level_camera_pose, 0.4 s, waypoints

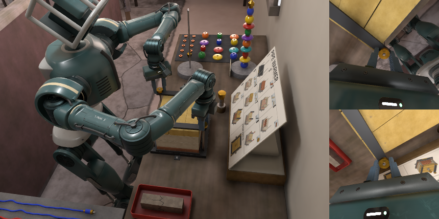R 77 800 777, 0 100 0, 47 0 88, 28. L -91 800 1000, 0 100 -2, -96 0 -29, 30. Base. Camera 955, -6 68 73, 100 9 0
R519700444500600500547500588028 L477700500500600498404500471030 B500500500

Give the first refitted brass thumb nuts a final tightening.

R519700444500600500547500588040 L477699500500600498404500472040
